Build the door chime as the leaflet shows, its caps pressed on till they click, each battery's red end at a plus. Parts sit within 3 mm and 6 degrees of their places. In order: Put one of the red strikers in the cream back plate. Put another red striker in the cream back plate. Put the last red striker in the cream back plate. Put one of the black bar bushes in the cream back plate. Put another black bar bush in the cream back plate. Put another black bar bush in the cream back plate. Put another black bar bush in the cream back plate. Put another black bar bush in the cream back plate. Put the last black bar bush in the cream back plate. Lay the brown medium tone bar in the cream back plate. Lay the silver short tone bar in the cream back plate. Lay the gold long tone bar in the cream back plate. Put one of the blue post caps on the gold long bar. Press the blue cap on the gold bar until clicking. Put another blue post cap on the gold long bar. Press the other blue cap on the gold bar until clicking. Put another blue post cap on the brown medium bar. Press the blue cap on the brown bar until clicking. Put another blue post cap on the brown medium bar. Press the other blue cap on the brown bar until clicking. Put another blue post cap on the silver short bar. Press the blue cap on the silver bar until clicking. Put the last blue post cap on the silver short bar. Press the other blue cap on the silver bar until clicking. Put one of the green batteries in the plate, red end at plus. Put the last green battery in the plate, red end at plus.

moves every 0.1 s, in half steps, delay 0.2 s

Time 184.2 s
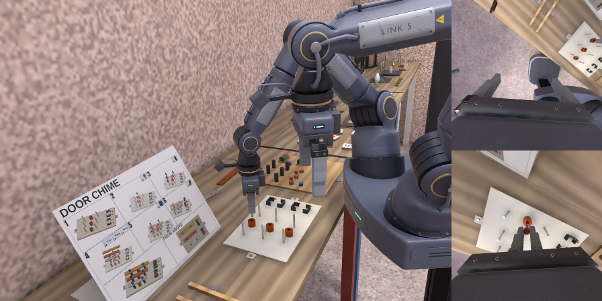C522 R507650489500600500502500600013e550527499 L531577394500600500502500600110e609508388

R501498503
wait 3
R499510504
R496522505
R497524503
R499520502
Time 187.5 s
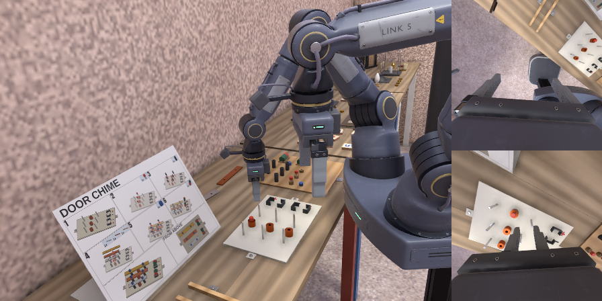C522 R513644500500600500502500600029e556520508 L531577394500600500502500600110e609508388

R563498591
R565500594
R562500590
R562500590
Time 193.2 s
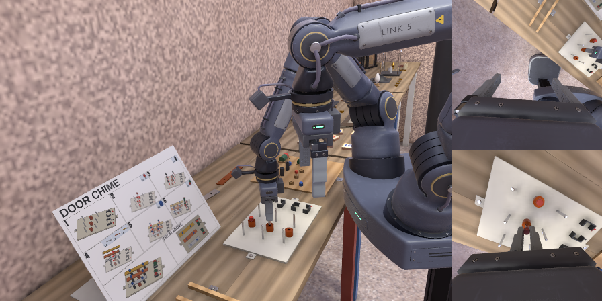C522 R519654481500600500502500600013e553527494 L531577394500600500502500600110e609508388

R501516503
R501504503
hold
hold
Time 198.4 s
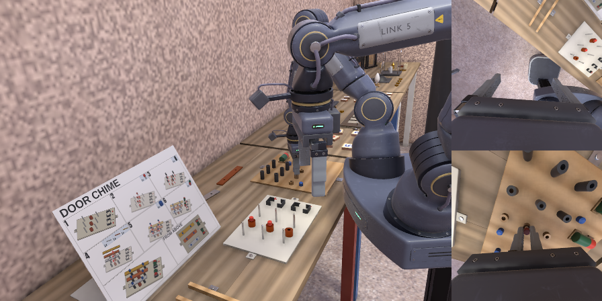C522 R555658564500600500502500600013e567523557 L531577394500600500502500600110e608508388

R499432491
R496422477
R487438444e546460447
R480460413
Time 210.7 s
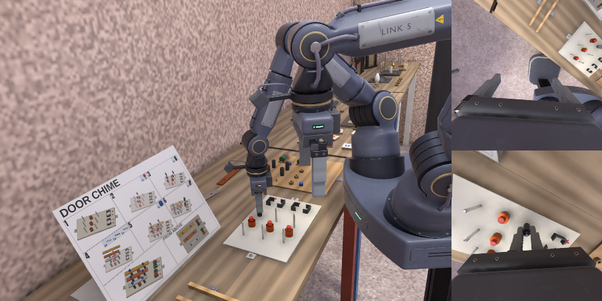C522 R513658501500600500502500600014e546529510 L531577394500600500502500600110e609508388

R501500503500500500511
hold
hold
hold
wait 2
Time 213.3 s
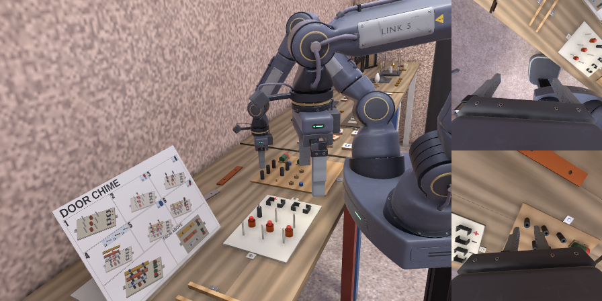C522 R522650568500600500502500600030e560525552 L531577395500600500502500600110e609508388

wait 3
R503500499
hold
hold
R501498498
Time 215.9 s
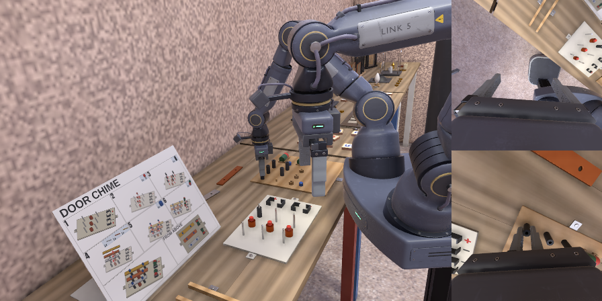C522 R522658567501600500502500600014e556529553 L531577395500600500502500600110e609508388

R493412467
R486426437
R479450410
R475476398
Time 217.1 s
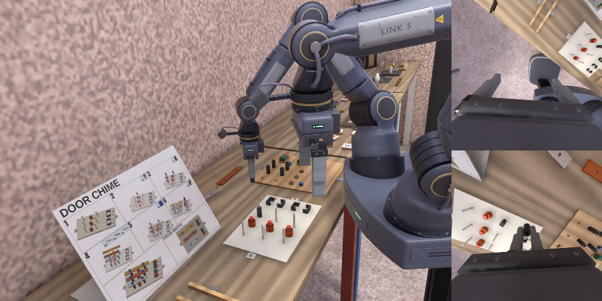C522 R509637518501600500502500600014e559518525 L531577394500600500502500600110e609508388

R475502394
R475508394
R476514403
R484524430
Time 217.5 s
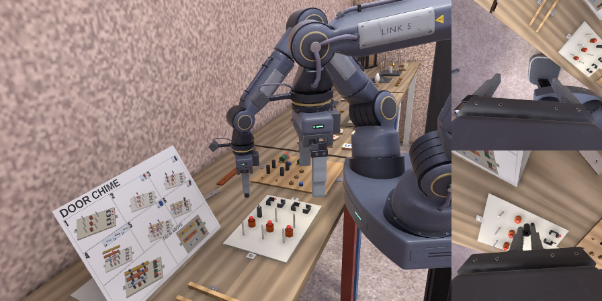C522 R502637491501600500502500600014e553523507 L531577394500600500502500600110e609508388

R492528460
R497520486
hold
hold
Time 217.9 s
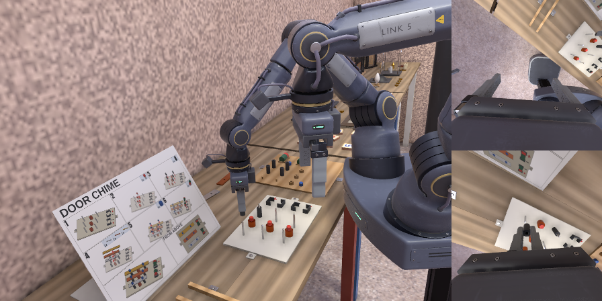C522 R499642478501600500502500600014e550528500 L531577394500600500502500600110e609508388

hold
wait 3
R503498503
hold
R501498503
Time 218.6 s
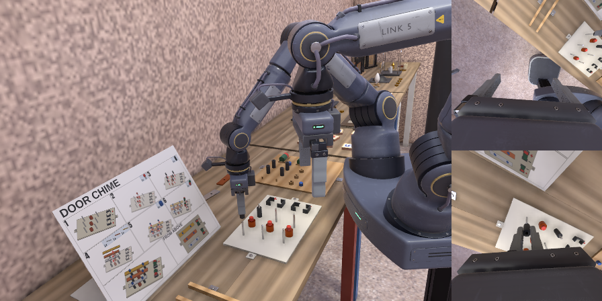C522 R499643477500600500502500600014e549528500 L531577394500600500502500600110e609508388

hold
hold
R502508501
R500518500
R500520500
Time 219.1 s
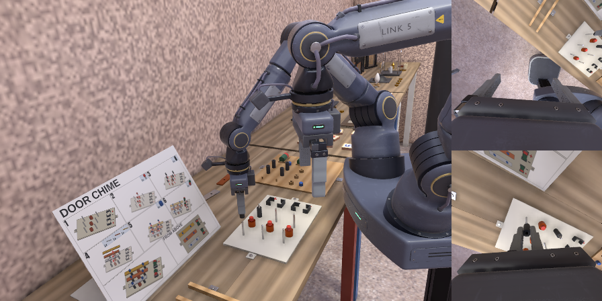C522 R499643478500600500502500600014e549528500 L531577394500600500502500600110e609508388

R500518500
R501522503
R501530503
R502536501
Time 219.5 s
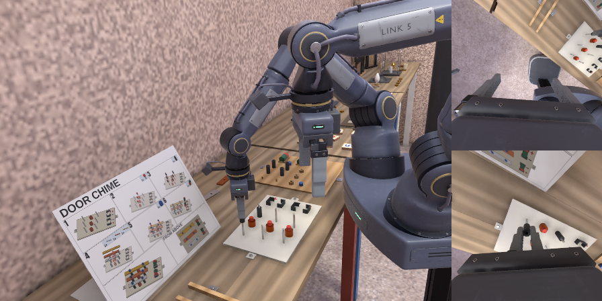C522 R499647477500600500502500600014e547531499 L531577394500600500502500600110e609508388

R502540501
R501534503
R501524503
R502514501
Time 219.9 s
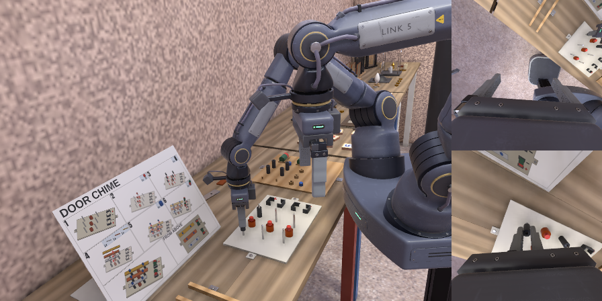C522 R499655477501600500502500600014e543535497 L531577394500600500502500600110e609508388

hold
hold
R501498503500500500511
hold
hold
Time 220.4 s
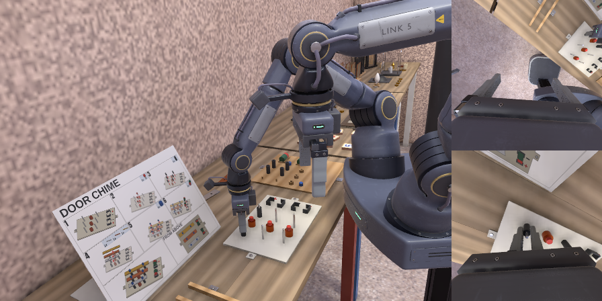C522 R499659477500600500502500600014e542538497 L531577394500600500502500600110e609508388

hold
R504496501
R504476501
R503454503
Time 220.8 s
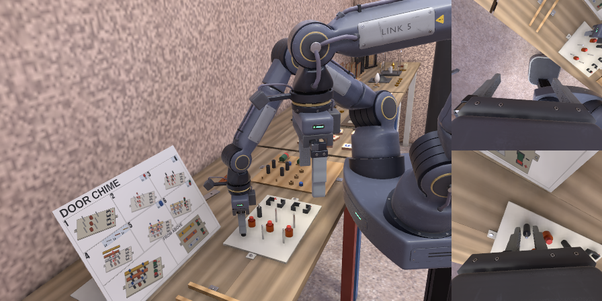C522 R498659478500600500502500600025e542538497 L531577394500600500502500600110e609508388

R508444514
R516444530500500500505
R528458560
R541474589
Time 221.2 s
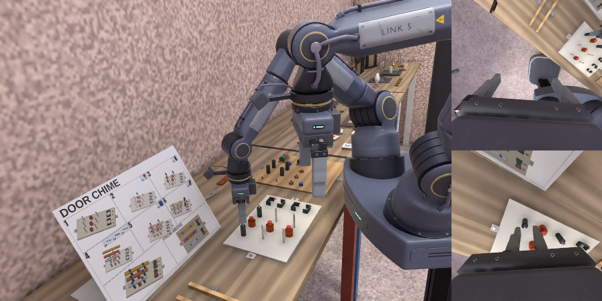C522 R500649479500600500502500600025e546532499 L531577394500600500502500600110e609508388

R547488600
R549496600
R550498603
R549498600
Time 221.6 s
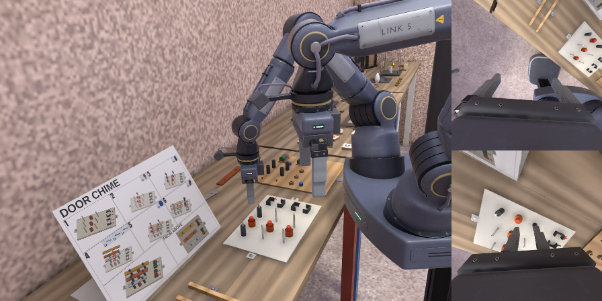C522 R508644498500600500502500600030e552523511 L531577394500600500502500600110e609508388

R547500600
R547500600
R548498602
R547498600
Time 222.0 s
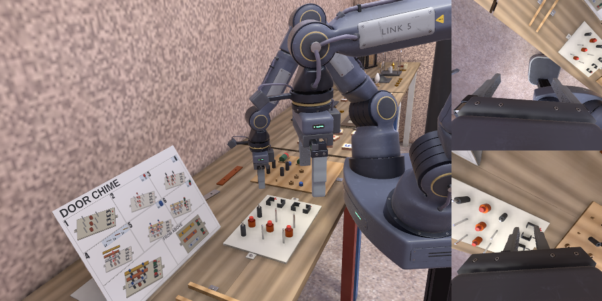C522 R518644520500600500502500600030e558519525 L531577394500600500502500600110e609508388

R547500600
R547500600
R549500600500500500500
R549500600
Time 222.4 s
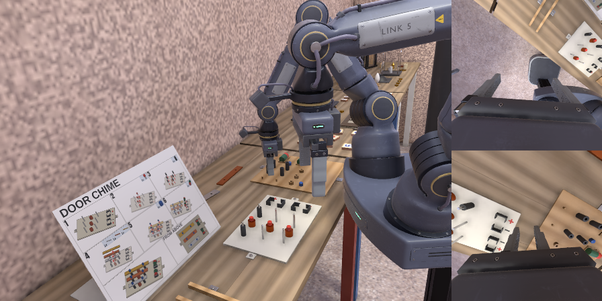C522 R529644543500600500502500600030e565517539 L531577394500600500502500600110e609508388

R546506597
R544514592
R530524565
R519530535
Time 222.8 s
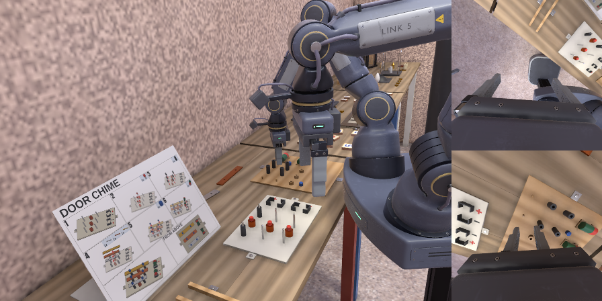C522 R539645564500600499502501600030e572517551 L531577394500600500502500600110e609508388

R510518513
R503504503
hold
hold
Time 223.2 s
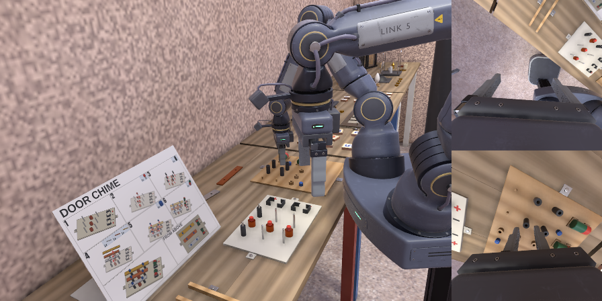C522 R542650572500600499502500600030e571520557 L531577395500600500502500600110e608508388

hold
hold
R501500496
hold
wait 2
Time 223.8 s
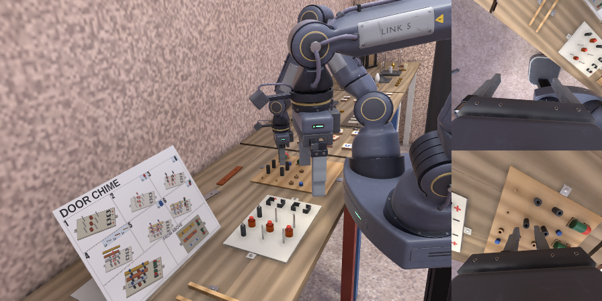C522 R542650571500600500502500600030e571520556 L531577395500600500502500600110e609508388

R500516500
R500532500
R500538500
R503534499
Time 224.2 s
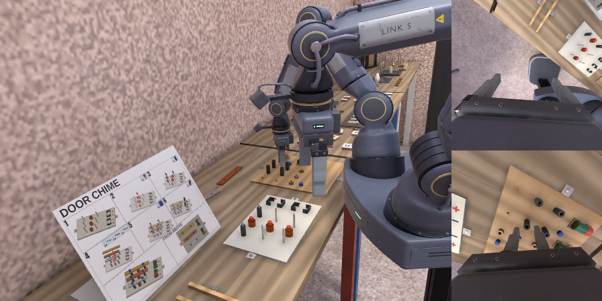C522 R542653571500600500502500600030e570521557 L531577394500600500502500600110e609508388

R503520499
hold
hold
R503498499500500500470
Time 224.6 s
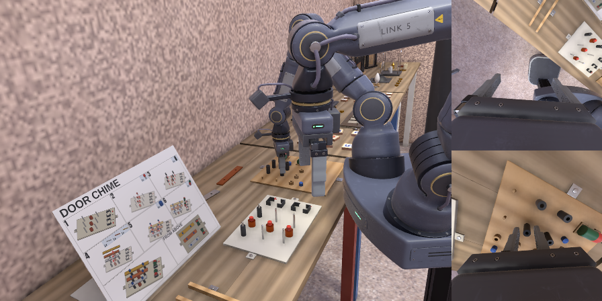C522 R542659571500600500502500600030e565526559 L531577395500600500502500600110e609508388

hold
hold
hold
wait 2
R502494501
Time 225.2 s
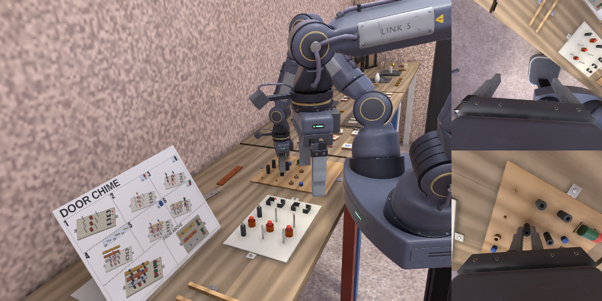C522 R542659571500600500502500600014e565526559 L531577395500600500502500600110e609508388

R502476501
R503454499
R501430498
R500416496
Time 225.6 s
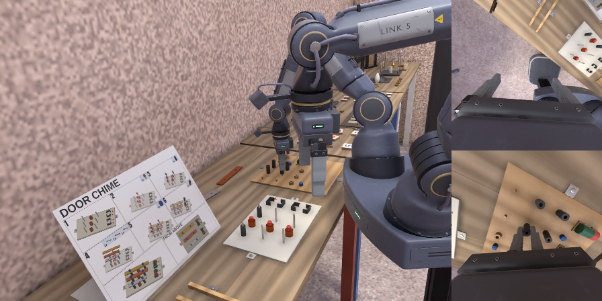C522 R542653571500600500502500600014e569522558 L531577395500600500502500600110e609508388

R497430473
R491452445
R484472419
R480484402
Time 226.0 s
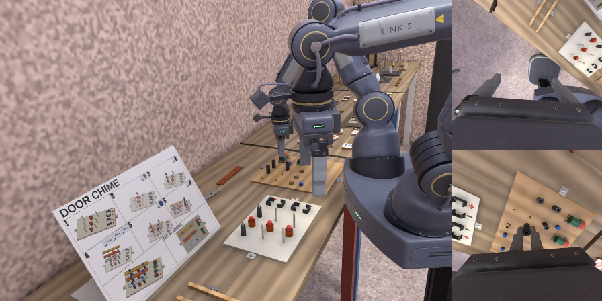C522 R541640567500600500502500600014e579515553 L531577395500600500502500600110e609508388

R480494396
R481498394e475494454
R481500394
R480500391
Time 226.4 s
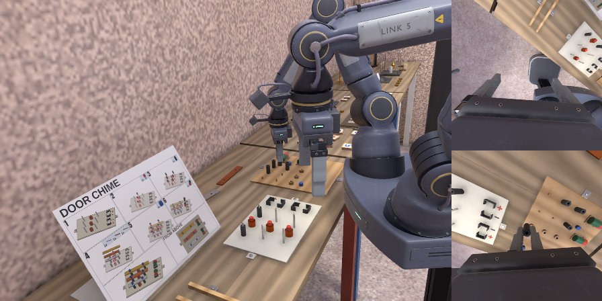C522 R536637543500600500502500600014e577511542 L531577394500600500502500600110e608508388

R480498391
R479498393
R479500393
R481502394
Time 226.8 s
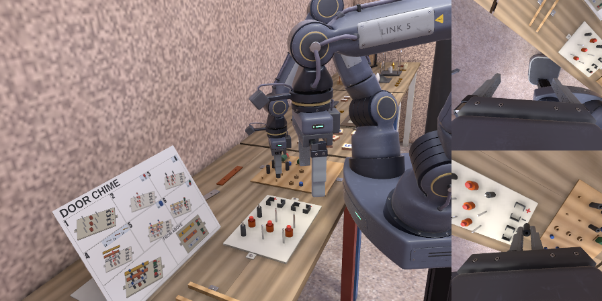C522 R531637519500600500502500600014e571511530 L531577394500600500502500600110e609508388

R481508394
R482514403
R487524433
R493528463
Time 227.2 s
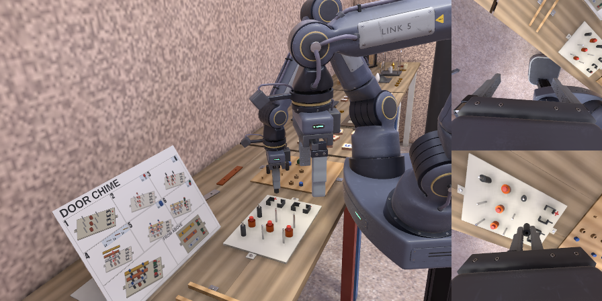C522 R527638499501600500502500600014e566513519 L531577394500600500502500600110e609508388

R499518487
R501506498
hold
hold
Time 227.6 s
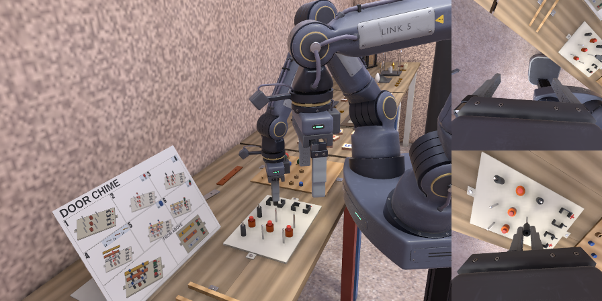C522 R525643491500600500502500600014e561517511 L531577394500600500502500600110e609508388

R502498501
hold
R501504503
R501514503
R503520503
R501518503
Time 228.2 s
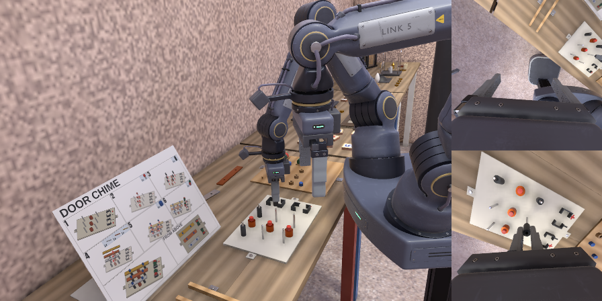C522 R525644491500600500502500600014e560517511 L531577394500600500502500600110e609508388

R501520503
R502528501
R502534501
R502538501
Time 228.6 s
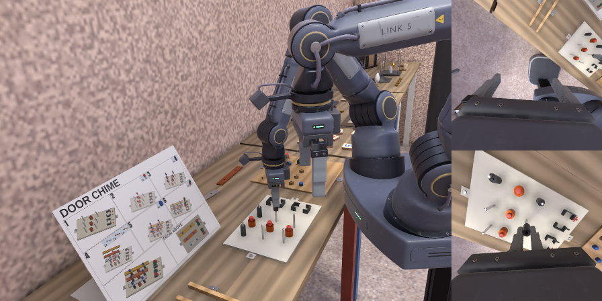C522 R525649492500600500502500600014e557520509 L531577394500600500502500600110e609508388

R502536501
R502530501
R502518501
hold
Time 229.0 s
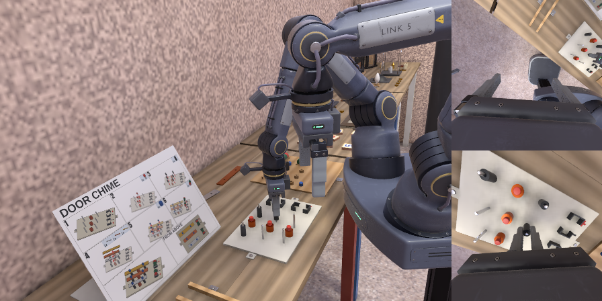C522 R525657492500600500502500600014e551525506 L531577394500600500502500600110e609508388

R502500501
hold
hold
R501500503500500500511
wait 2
